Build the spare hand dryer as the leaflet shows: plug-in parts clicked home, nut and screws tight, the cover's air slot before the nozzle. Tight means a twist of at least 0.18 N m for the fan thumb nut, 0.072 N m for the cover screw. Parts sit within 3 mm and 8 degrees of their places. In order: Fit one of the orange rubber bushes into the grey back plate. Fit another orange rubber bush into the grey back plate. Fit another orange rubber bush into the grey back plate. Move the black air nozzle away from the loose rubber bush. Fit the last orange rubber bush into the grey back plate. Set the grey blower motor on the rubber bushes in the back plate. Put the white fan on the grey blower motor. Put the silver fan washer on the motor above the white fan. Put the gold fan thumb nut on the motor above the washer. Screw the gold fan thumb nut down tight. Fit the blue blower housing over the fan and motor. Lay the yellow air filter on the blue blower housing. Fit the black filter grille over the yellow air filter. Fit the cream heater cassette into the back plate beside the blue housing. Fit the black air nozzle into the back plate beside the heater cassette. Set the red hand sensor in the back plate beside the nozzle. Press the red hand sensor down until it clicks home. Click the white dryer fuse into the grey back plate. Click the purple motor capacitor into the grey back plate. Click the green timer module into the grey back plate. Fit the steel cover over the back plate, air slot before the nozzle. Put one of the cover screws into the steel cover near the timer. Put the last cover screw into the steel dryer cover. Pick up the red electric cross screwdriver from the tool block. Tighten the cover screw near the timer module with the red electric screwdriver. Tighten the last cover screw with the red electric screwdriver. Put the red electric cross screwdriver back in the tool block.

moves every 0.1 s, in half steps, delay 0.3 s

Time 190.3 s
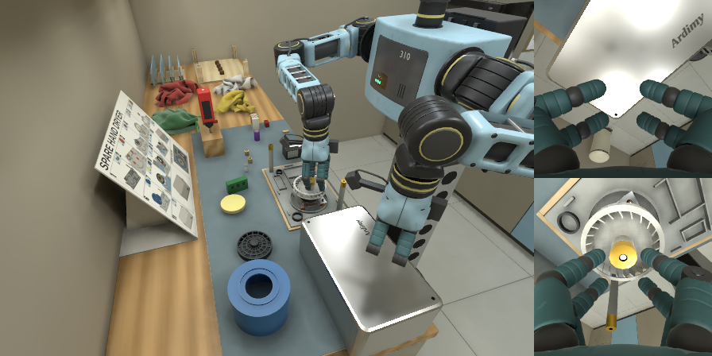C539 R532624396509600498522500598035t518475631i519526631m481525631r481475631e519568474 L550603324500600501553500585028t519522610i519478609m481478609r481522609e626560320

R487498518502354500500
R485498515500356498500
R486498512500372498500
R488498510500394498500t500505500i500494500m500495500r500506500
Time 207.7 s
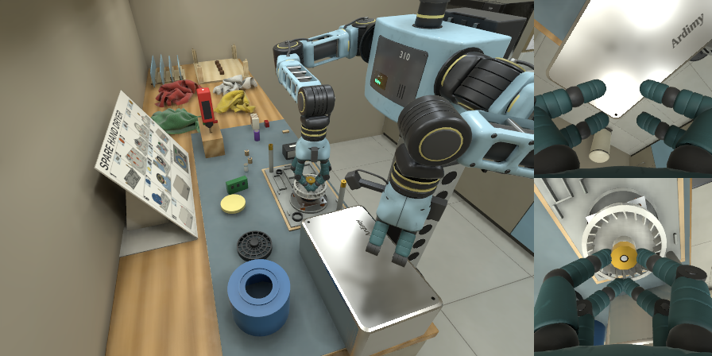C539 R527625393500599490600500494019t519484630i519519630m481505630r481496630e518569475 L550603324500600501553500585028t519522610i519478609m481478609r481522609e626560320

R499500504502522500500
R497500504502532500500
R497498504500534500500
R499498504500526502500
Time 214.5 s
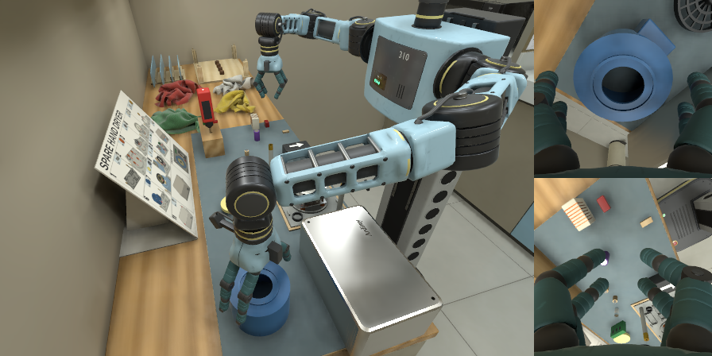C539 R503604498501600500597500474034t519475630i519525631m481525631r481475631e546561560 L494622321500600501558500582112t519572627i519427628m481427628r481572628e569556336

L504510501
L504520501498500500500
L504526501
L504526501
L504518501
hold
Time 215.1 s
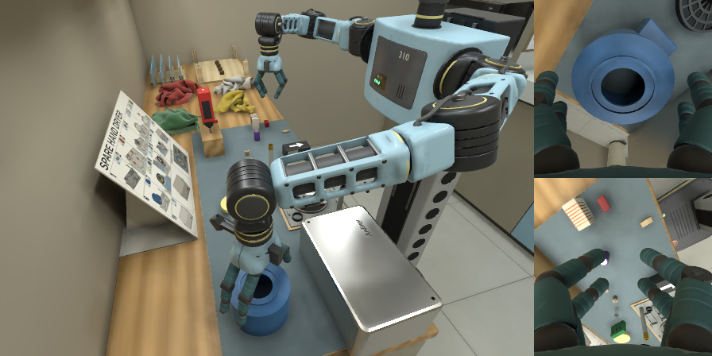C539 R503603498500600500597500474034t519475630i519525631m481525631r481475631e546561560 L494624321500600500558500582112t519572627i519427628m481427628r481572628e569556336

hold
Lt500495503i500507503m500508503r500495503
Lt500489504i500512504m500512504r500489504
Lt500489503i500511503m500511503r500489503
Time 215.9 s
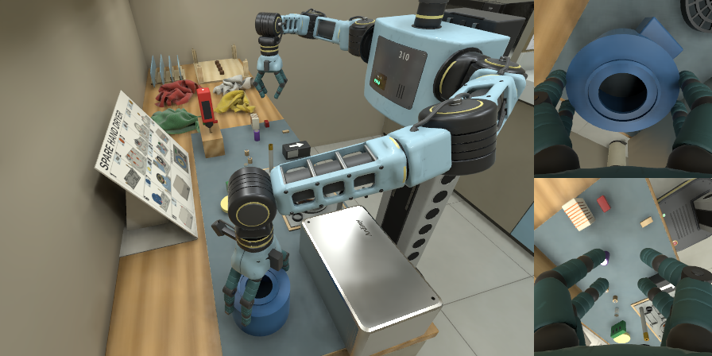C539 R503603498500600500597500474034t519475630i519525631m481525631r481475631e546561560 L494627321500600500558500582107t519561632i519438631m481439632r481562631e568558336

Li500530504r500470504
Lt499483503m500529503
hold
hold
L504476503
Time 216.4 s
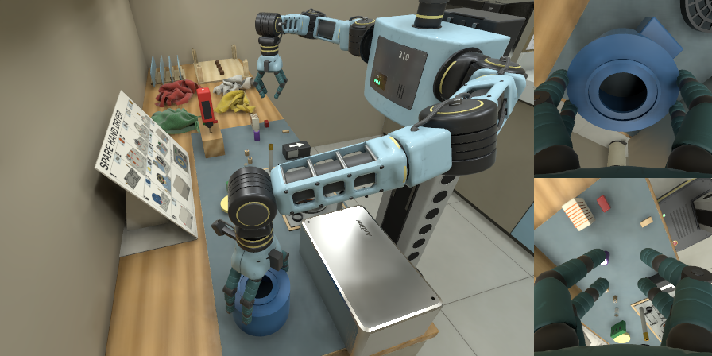C539 R503603498500600500597500474034t519475630i519525631m481525631r481475631e546561560 L494627321500600500558500582106t519560632i519438631m481440632r481562632e568558336

L505450505
L509414516e515454495
L516390532
L525380551
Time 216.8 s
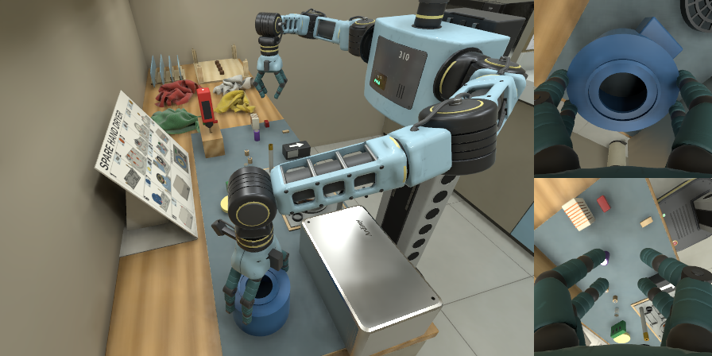C539 R503603498500600500597500474034t519475630i519525631m481525631r481475631e546561560 L494626321500600500558500582106t519560632i519438631m481440632r481562632e568557336

L532382567
L539394585
L543404596
L548416605
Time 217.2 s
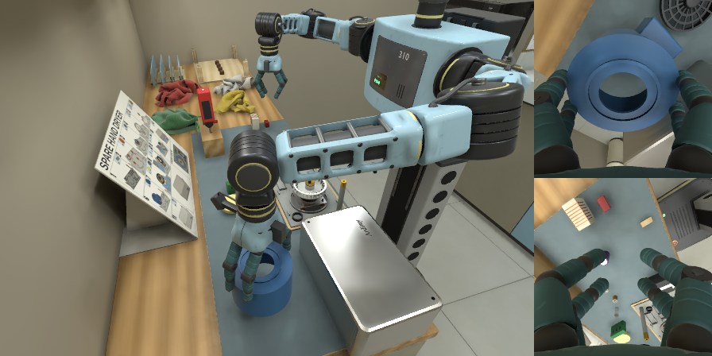C539 R503603498501600500597499474034t519475630i519525631m481525631r481475631e546561560 L496611325499600499558501582106t519560632i519438631m481440632r481562632e572549334

L552424612
L554436616e522464502
L557444622e515464507
L556456624e508466510
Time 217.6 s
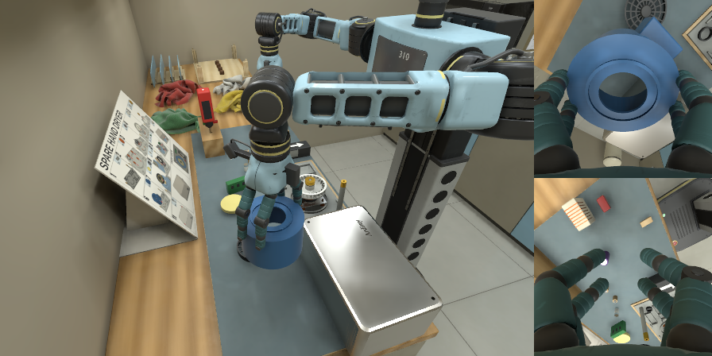C539 R503603498501600500597499474034t519475630i519525631m481525631r481475631e546561560 L503594342499600499558501582106t519560632i519438631m481440632r481562632e580540331

L558464627
L559474629
L559484629
L559498629
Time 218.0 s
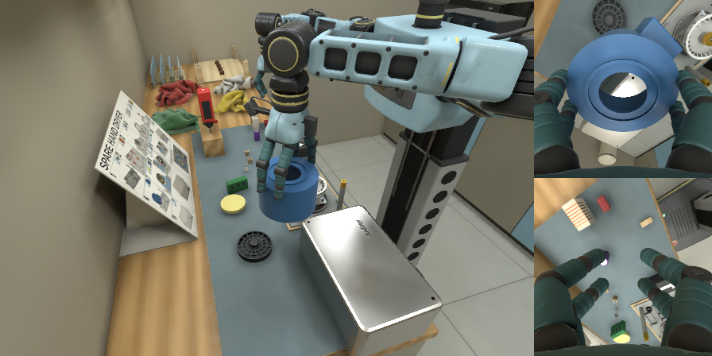C539 R503603498501600500597499474034t519475630i519525631m481525631r481475631e545561560 L510586358499600499558501582106t519560632i519438631m481440632r481562632e583536332

L558514627e477478526
L553542618e470484529
L546568600
L534600567
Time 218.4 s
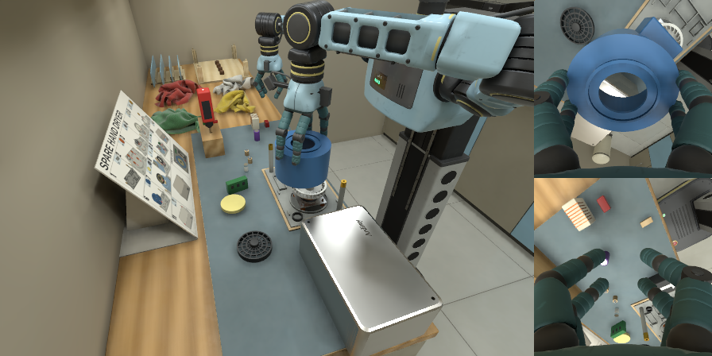C539 R503603498501600500597499474034t519475630i519525631m481525631r481475631e545561560 L520583379499600499558501582106t519560632i519438631m481440632r481562632e582532334

L520620536
L510630514
L506628503e471542501
L506608501
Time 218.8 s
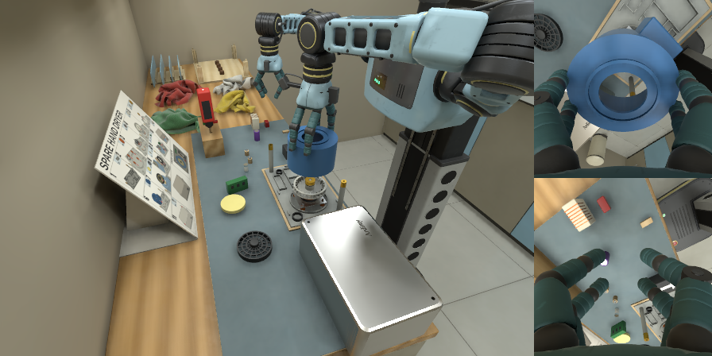C539 R503604498501600500597500474034t519475630i519525631m481525631r481475631e545561560 L527592396500600498558502582106t519560632i519438631m481440632r481562632e577530338

L506584501
L504550501
hold
L502508498
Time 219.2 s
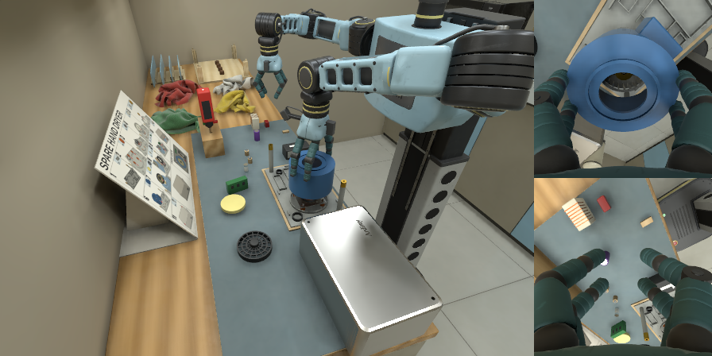C539 R503604498501600500597500474034t519475630i519525631m481525631r481475631e545561560 L528612397500600499558500582106t519560632i519438631m481440632r481562632e572537339

hold
hold
hold
hold
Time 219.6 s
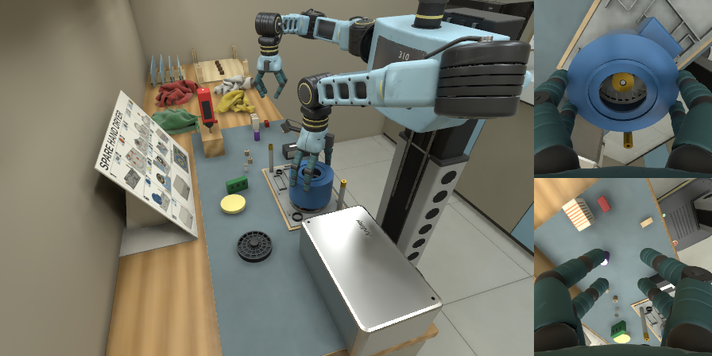C539 R503603498500600500597500474034t519475630i519525631m481525631r481475631e545561560 L528619397500600499558500582106t519560632i519438631m481440632r481562632e570539339

hold
L502500498
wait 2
L502506498
L500512498502500502500
L500518498
L500516498
L502514500
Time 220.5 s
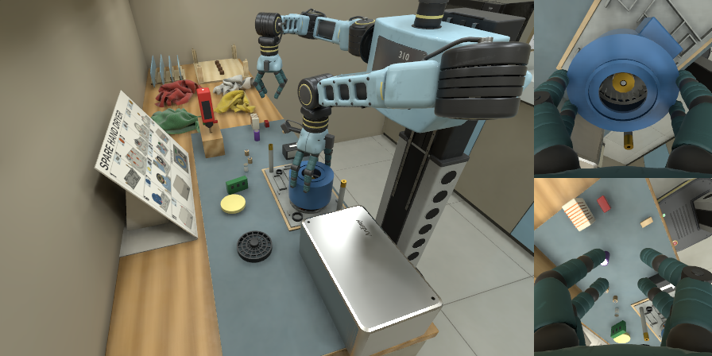C539 R503603498501600500597500474034t519475630i519525631m481525631r481475631e545561560 L528619397500600500558500582106t519560632i519438631m481440632r481562632e570540339

L502510500
L504508501
L504506501
L502510500
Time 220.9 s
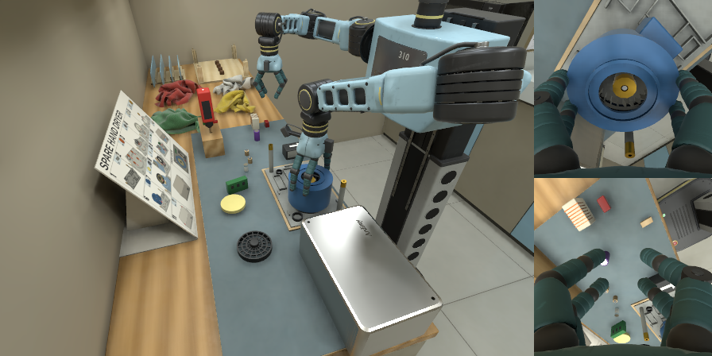C539 R503603498501600500597500474034t519475630i519525631m481525631r481475631e545561560 L528622397499600500558500582106t519560632i519438631m481440632r481562632e570541338

L502514500
hold
hold
L500510502t499484503i501529504m501528503r501471504
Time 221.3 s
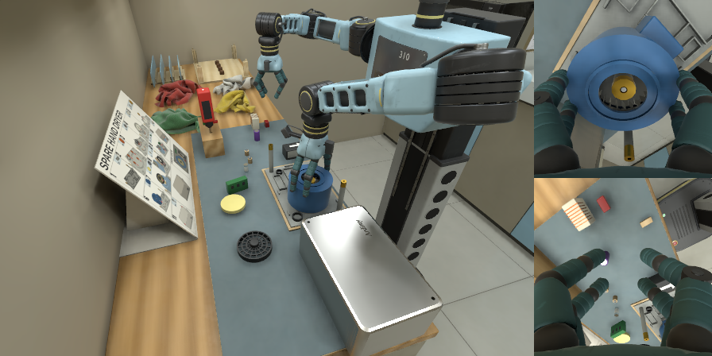C539 R503603498500600500597500474034t519475630i519525631m481525631r481475631e545561560 L528623397499600501558500582106t519560632i519438631m481440632r481561632e570541338

hold
hold
L500498502t500485503i501527504m501526503r501472504
L500486502
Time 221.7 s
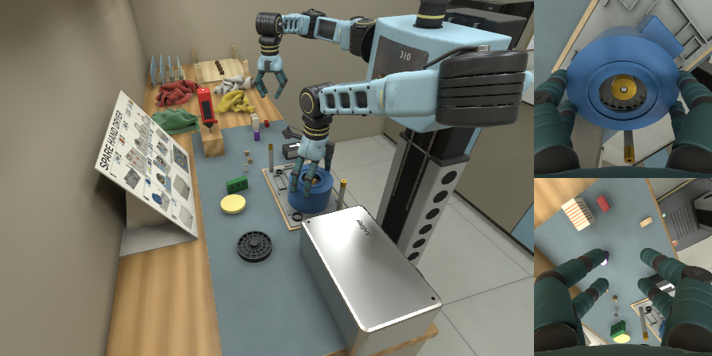C539 R503603497500600500597500474034t519475630i519525631m481525631r481475631e545561560 L528623397498600501557500582106t518561632i519438631m481440632r481562632e570542338

L500476502
L502472502t499486503r501473504
L504476501i501526504r501473504
Li501526504m501525503r501473504
Li501526504m501525503r501473504
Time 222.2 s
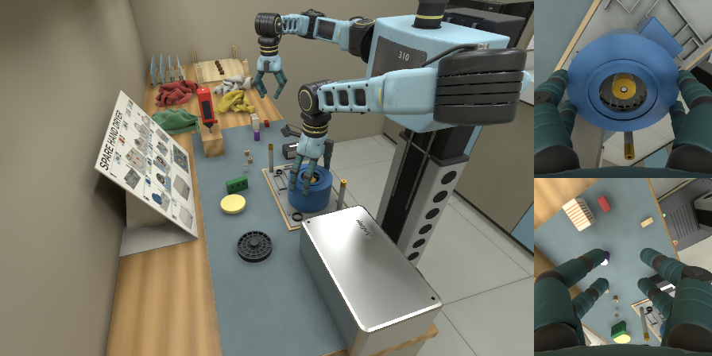C539 R503604498501600500597499474034t519475630i519525631m481525631r481475631e545562560 L527621398499600500558500582106t519560632i519438631m481440632r481562632e570541338

hold
hold
hold
L502504498498500498500
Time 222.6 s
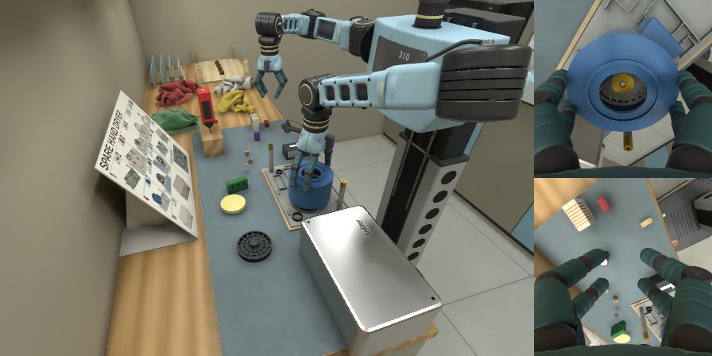C539 R503603498500600500597500474034t519475630i519525631m481525631r481475631e545561560 L528619398499600500558500582106t519561632i519438631m481440632r481562632e571540338

L500510498
L500516498
L500518498
L502514498
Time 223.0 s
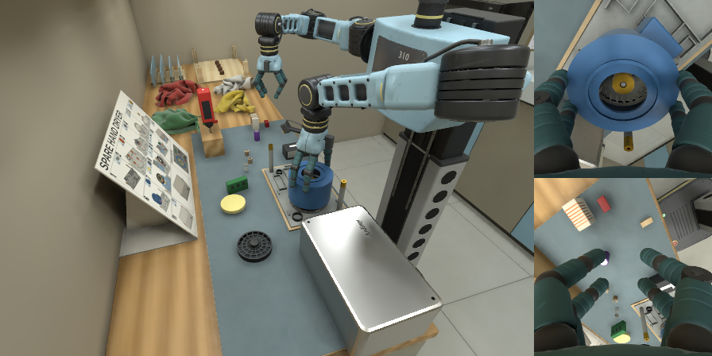C539 R503603498500600500597500474034t519475630i519525631m481525631r481475631e545561560 L528620398500600500558500582106t519561632i519438631m481440632r481562632e570540338

L504510499
L504506501
L502506502
L502510502
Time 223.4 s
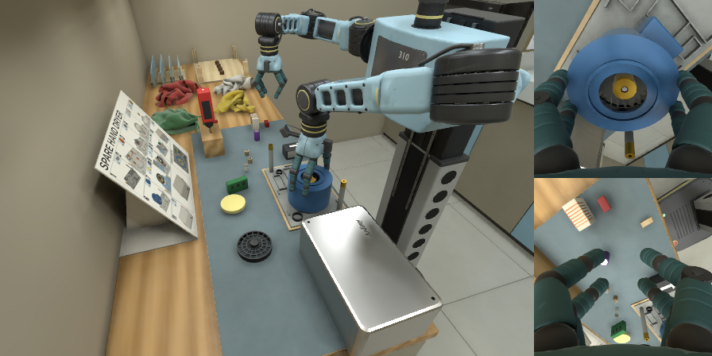C539 R503603498501600500597499474034t519475630i519525631m481525631r481475631e545561560 L527622397501600499558500582106t519561632i519438631m481440632r481562632e569541339

L500514502
hold
hold
L500510502
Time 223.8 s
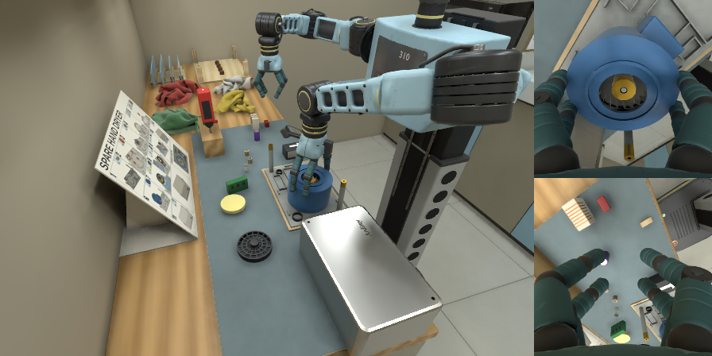C539 R503603498500600500597500474034t519475630i519525631m481525631r481475631e545561560 L528623397500600500558500582106t518561632i519438631m481440632r481562632e569542339

hold
hold
hold
L500498502
L500488502
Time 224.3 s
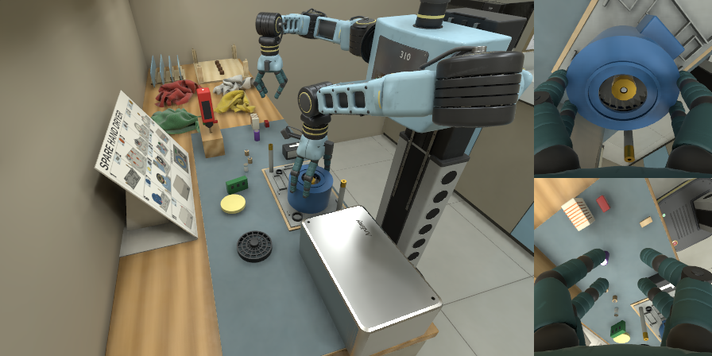C539 R503603497500600500597500474034t519475630i519525631m481525631r481475631e545561560 L528623397500600500557500582106t518561632i519438631m481439632r481562632e569542339

L500478502
L502472502e501482506
L504476501
hold
hold
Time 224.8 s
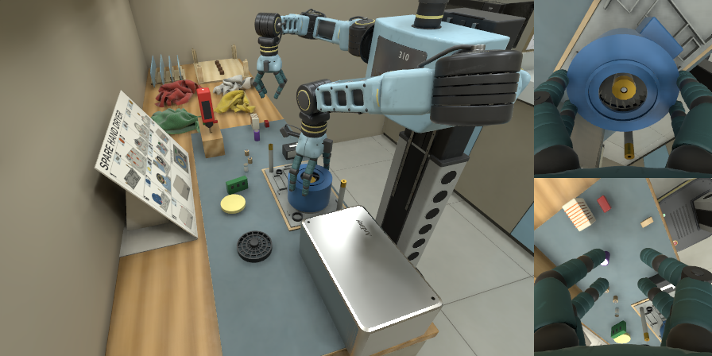C539 R503604498501600500597499474034t519475630i519525631m481525631r481475631e545561560 L527621398500600500558500582106t518561632i519438631m481440632r481562632e570541339

hold
hold
L502504498
L503508496
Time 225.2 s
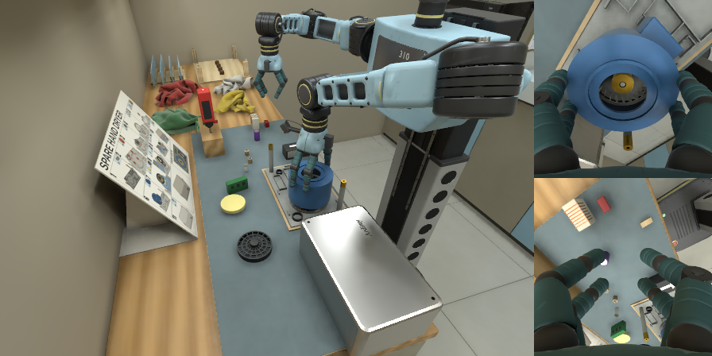C539 R503603498500600500597500474034t519475630i519525631m481525631r481475631e545561560 L528619398500600499558500582106t518561632i519438631m481440632r481562632e570540339

L503514496
L503516496
L502514498
L502510498
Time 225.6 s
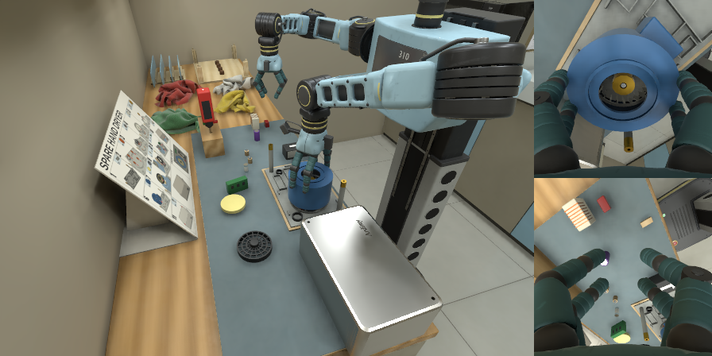C539 R503603498500600500597500474034t519475630i519525631m481525631r481475631e545561560 L528621397500600499558500582106t518561632i519438631m481440632r481562632e570540339

L502506500
L502506500
L504508501
L502510500
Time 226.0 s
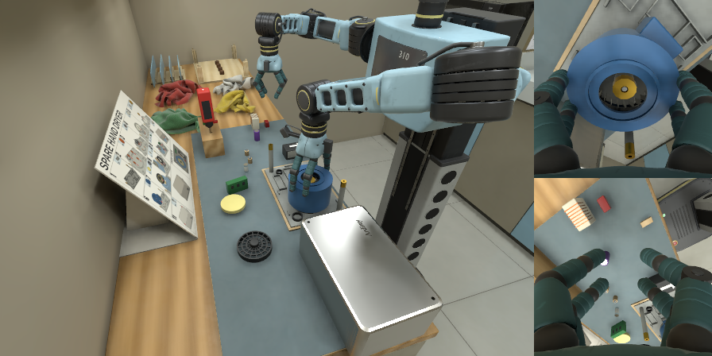C539 R503603498501600500597500474034t519475630i519525631m481525631r481475631e545561560 L527623397500600499558500582106t518561632i519438631m481440632r481562632e569541339

L502508500
hold
hold
hold
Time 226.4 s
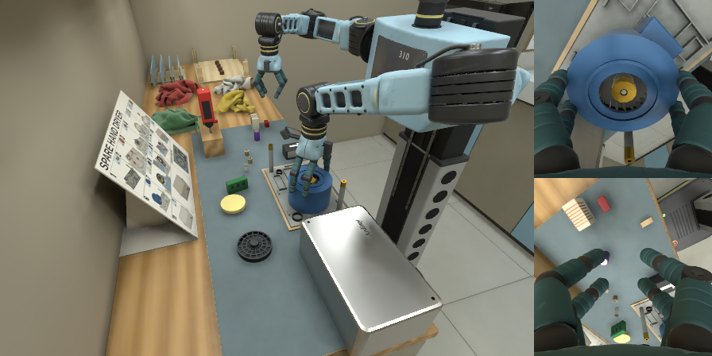C539 R503603498500600500597500474034t519475630i519525631m481525631r481475631e545561560 L527624398500600499558500582106t518561632i519438631m481440632r481562632e568542339

L504500499t500489503i500520504m500519504r500480504
Lt500496501i500507502m500506502r500493502
Lt500501500i500499500m500499500r500501500
Lt500503500i500497500m500497500r500503500
Lt500505499i500495499m500496499r500505499
Lt500509496i500492496m500491496r500509496
Lt500507497i500494497m500493497r500506497
hold
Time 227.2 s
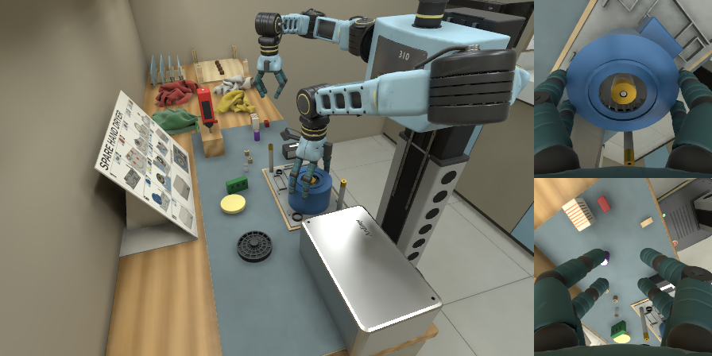C539 R503603498501600500597500474034t519475630i519525631m481525631r481475631e545561560 L528625398500600499558500582112t519563632i519435631m481436631r481564631e569542339

hold
hold
hold
hold
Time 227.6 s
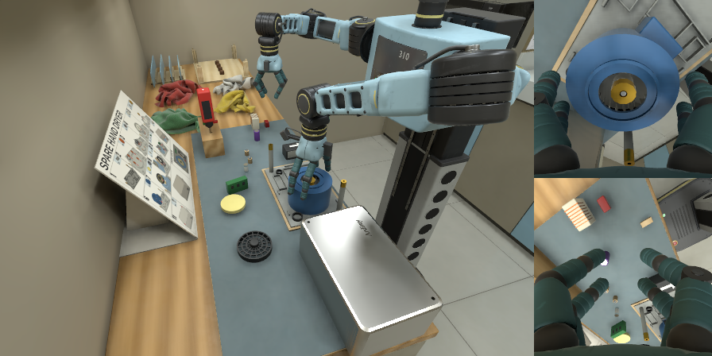C539 R503603498501600500597500474034t519475630i519525631m481525631r481475631e545561560 L528625398500600499558500582112t519571628i519429628m481429628r481571628e569542339

L498474500
L488452498t500493503i500505503m500506503r500494503
L452440495500504500500t500487503i500511503m500512503r500488503
L412448494500508500500t500488502i500511502m500512502
L379468492500512500500t500487500i500512501m500512501r500488501e450504550
L363488493500512500500t500489500i500513500m500512500r500488500
L357506492500514502500t500488500i500512500m500511500r500489500
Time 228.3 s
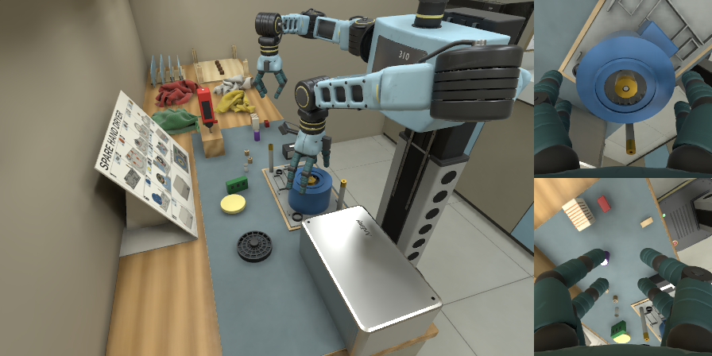C539 R503603498500600500597500474034t519475630i519525631m481525631r481475631e545561560 L525619397500600499558500582112t519565631i519433630m481434630r481566630e569540339

L359522492499512504500t500495500i500511500m500510500r500489500
L363538491499512504500t500495500i500505500m500504500r500496500
L370554490499512504500i500504500m500504500r500496500
L385574493501512504500t500494500i500509500m500508500r500492500
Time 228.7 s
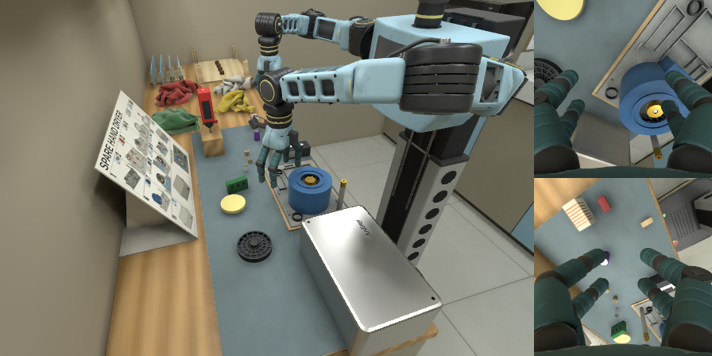C539 R503604498500600500597500474034t519475630i519525631m481525631r481475631e545561560 L504615396502600500563499578085t519549631i519448631m481449631r481552631e560542348

L404588492499510504500t500499500i500502500m500502500r500498500
L436588494t500501500
L466576496499504506500
L488550498
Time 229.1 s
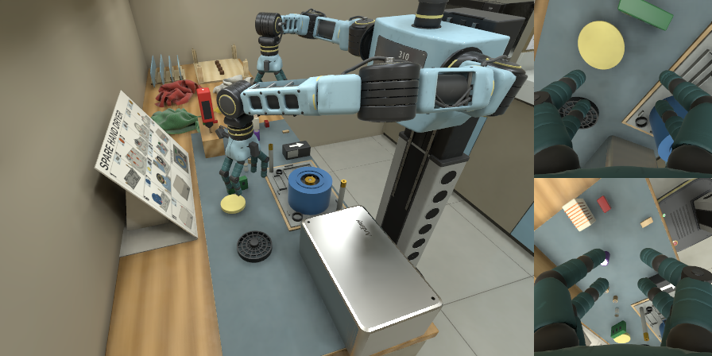C539 R503603498500600500597500474034t519475630i519525631m481525631r481475631e546561560 L483623395502600500568499573072t519544631i519456631m481455631r481545631e550553363

L498526498
hold
hold
hold
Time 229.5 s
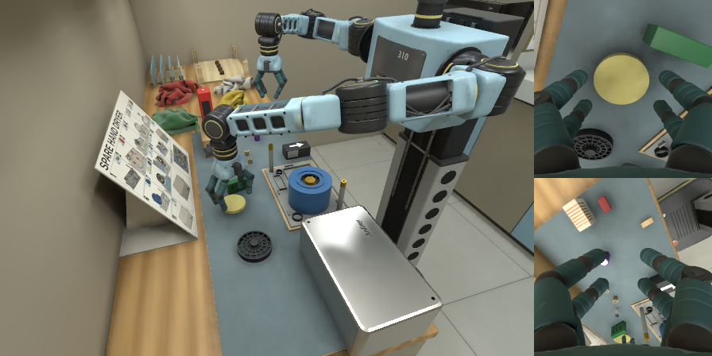C539 R503604498501600500597500474034t519475630i519525631m481525631r481475631e546561560 L474636395501600500570499571072t519544631i519456631m481456631r481544631e546564374

hold
L502506498
L502514498
L504520499
L504520499
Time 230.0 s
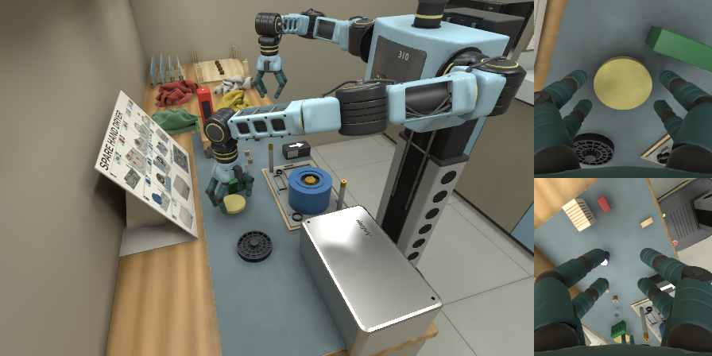C539 R503604498501600500597499474034t519475630i519525631m481525631r481475631e546561560 L474637395500600500571500571072t519544631i519456631m481456631r481544631e546564374

hold
hold
hold
Lt500495500i500505500m500505500r500495500
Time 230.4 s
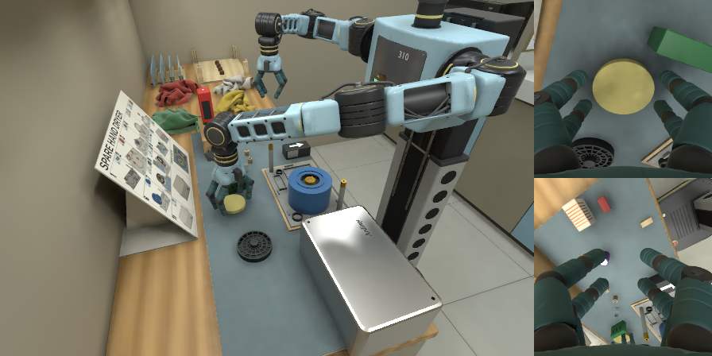C539 R503604498501600500597500474034t519475630i519525631m481525631r481475631e546561560 L474640395500600500571500571072t519544631i519456631m481456631r481544631e546566375

Lm500509500r500490500
Lt500495500i500505500m500504500r500496500
Lt500495500i500505500m500504500r500496500
Lt500495500i500505500m500504500r500497500
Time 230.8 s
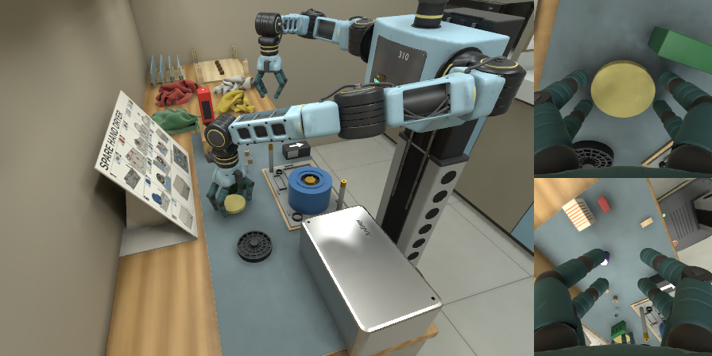C539 R503603498500600500597500474034t519475630i519525631m481525631r481475631e545561560 L474641395500600500571500571068t519542631i519458631m481458631r481542631e546566375

Lt500493499i500512499m500513498r500487498
Lt500484497i500525495m500527494r500473494
Lt500481496i500530493m500531492r500469492
Lt500486498i500522495m500523495r500476495
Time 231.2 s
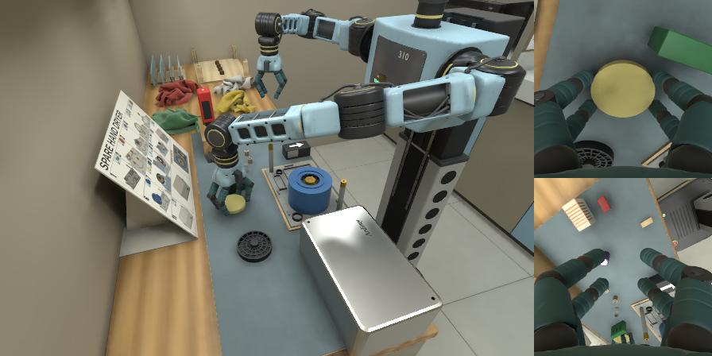C539 R503604498501600500597499474034t519475630i519525631m481525631r481475631e546561560 L474640395500600500571500571057t519536631i519463631m481463631r481537631e546566375

Lt500491499i500515497m500516497r500483497
Lt499495499i500510498m500511498r500488498
Lt499497500i500507499m500508499r500491499
Lt499498500i500505499m500506499r500494499
Lt500499501i500504500m500505500r500495500
Lt500497500m500506500r500493500
Lt500495499i500507499m500509499r500490499
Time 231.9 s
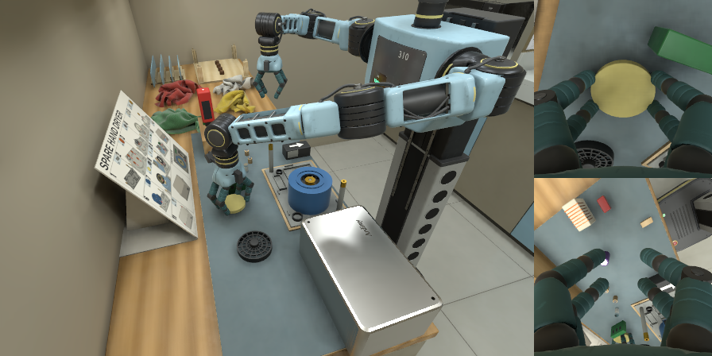C539 R503604498501600500597500474034t519475630i519525631m481525631r481475631e546561560 L474640395500600500571500571054t519535631i519465631m481465631r481536631e546566375

Lt500494499i500510499m500511499r500488498
hold
Lt500496500i500509499m500510499r500490499
Lt500497500i500507499m500508499r500492499
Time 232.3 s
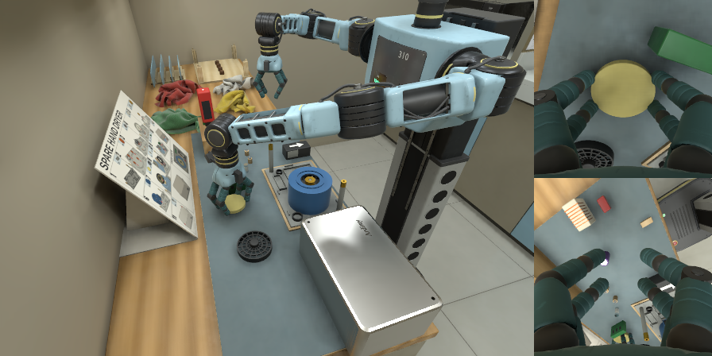C539 R503604498501600500597500474034t519475630i519525631m481525631r481475631e546561560 L474640395500600500571500571055t519535631i519464631m481464631r481536631e546566375

Li500506499m500507499r500493499
Lt499498500i500505500
Lt499497500
Li500506499r500492499
L507486497t500495499i500508499m500509499r500490499
L509462498
L523434498
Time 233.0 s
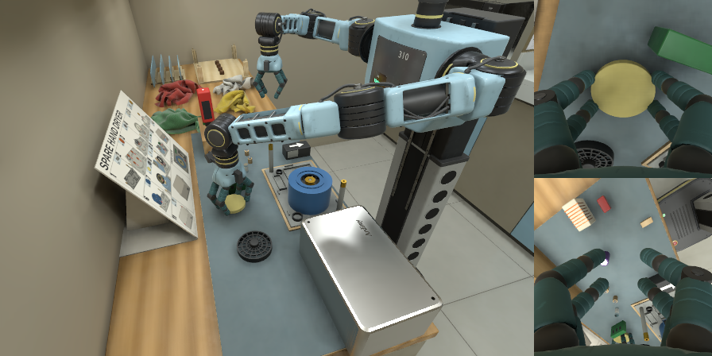C539 R503604498501600500597499474034t519475630i519525631m481525631r481475631e546561560 L474640395500600500571500571055t519536631i519464631m481464631r481536631e546566375

L547410501t500496500i500507499r500491499
L575402502e532414416
L601408505t500497500i500506499m500507499r500492499e547410409
L621424504
